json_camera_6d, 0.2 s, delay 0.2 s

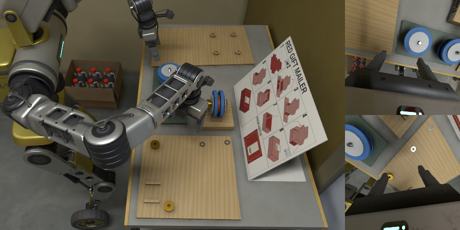R 46 23 939, 0 60 80, 83 45 -33, 81. L -61 -259 1153, 21 58 79, 1 80 -59, 83. Base. Camera 909, 0 -60 -80
{"right": {"position": [0.046, 0.023, 0.939], "rotation": [0.563, -0.662, 0.495, 0.826, 0.453, -0.335], "gripper": 0.081}, "left": {"position": [-0.061, -0.259, 1.153], "rotation": [0.978, -0.132, -0.162, 0.010, 0.804, -0.595], "gripper": 0.083}, "base": [0.000, 0.000, 0.000]}

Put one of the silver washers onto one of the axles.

{"right": {"position": [0.046, 0.023, 0.939], "rotation": [0.563, -0.663, 0.493, 0.826, 0.453, -0.335], "gripper": 0.081}, "left": {"position": [-0.061, -0.259, 1.153], "rotation": [0.978, -0.131, -0.162, 0.010, 0.805, -0.594], "gripper": 0.083}, "base": [0.000, 0.000, 0.135]}
